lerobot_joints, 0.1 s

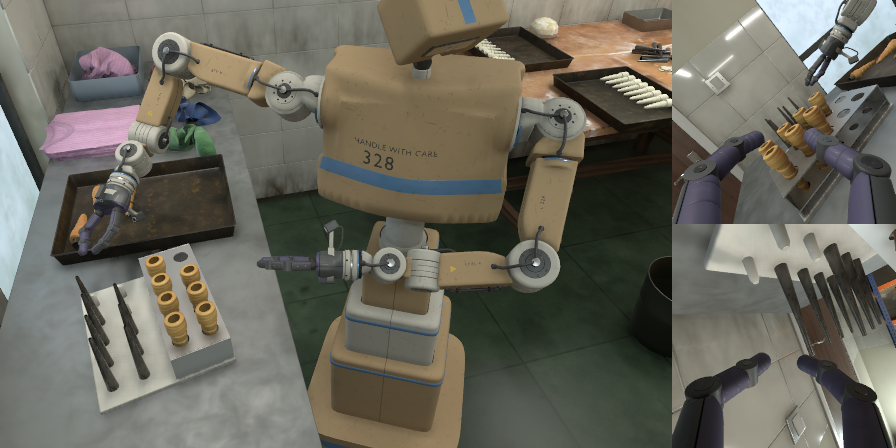R joints 41 108 -95 101 35 9 26, 378 -622 146, 93 4 -35, 11 92 38, 24, tips 0 -21 146, 0 20 146. L joints 54 2 -91 88 12 -6 104, 362 -233 180, 25 -97 4, -76 -22 -61, 37, tips 0 27 146, 0 -27 147. Torso joints 494. Base. Camera 1025 70 863, -75 -19 -63, -24 97 0
{"right_j1.pos": 41.1, "right_j2.pos": 108.4, "right_j3.pos": -95.1, "right_j4.pos": 101.0, "right_j5.pos": 34.7, "right_j6.pos": 8.9, "right_j7.pos": 25.7, "right_grip.pos": 19, "right_thumb_x.pos": 0.0, "right_thumb_y.pos": -20.8, "right_thumb_z.pos": 146.1, "right_index_x.pos": 0.0, "right_index_y.pos": 20.3, "right_index_z.pos": 146.5, "left_j1.pos": 54.1, "left_j2.pos": 2.0, "left_j3.pos": -90.8, "left_j4.pos": 88.1, "left_j5.pos": 11.7, "left_j6.pos": -6.0, "left_j7.pos": 104.3, "left_grip.pos": 30, "left_thumb_x.pos": 0.0, "left_thumb_y.pos": 27.3, "left_thumb_z.pos": 146.4, "left_index_x.pos": 0.0, "left_index_y.pos": -26.8, "left_index_z.pos": 146.6, "t1.pos": 493.8, "forward.pos": 0.0, "left.pos": 0.0, "turn_left.pos": 0.0}

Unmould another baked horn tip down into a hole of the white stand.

{"right_j1.pos": 42.6, "right_j2.pos": 114.3, "right_j3.pos": -95.4, "right_j4.pos": 104.0, "right_j5.pos": 28.2, "right_j6.pos": 9.9, "right_j7.pos": 36.6, "right_grip.pos": 24, "right_thumb_x.pos": 0.0, "right_thumb_y.pos": -23.8, "right_thumb_z.pos": 146.1, "right_index_x.pos": 0.0, "right_index_y.pos": 23.3, "right_index_z.pos": 146.5, "left_j1.pos": 56.3, "left_j2.pos": 2.2, "left_j3.pos": -92.3, "left_j4.pos": 89.3, "left_j5.pos": 12.2, "left_j6.pos": -8.0, "left_j7.pos": 98.7, "left_grip.pos": 30, "left_thumb_x.pos": 0.0, "left_thumb_y.pos": 27.8, "left_thumb_z.pos": 146.2, "left_index_x.pos": 0.0, "left_index_y.pos": -27.4, "left_index_z.pos": 146.6, "t1.pos": 493.0, "forward.pos": 0.1, "left.pos": 0.0, "turn_left.pos": 0.0}
